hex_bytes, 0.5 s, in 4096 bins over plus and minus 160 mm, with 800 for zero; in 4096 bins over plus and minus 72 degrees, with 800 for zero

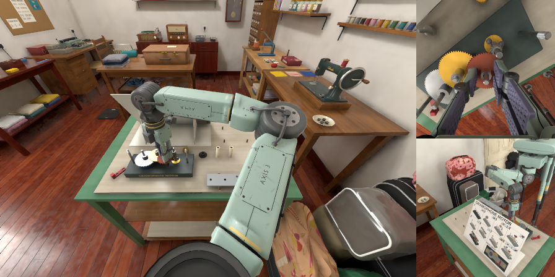R -175 445 402, 0 100 0, 81 0 -58, 25. Camera 1316, 0 67 74, 100 0 0

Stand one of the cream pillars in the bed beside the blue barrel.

95791A58183585277BB05
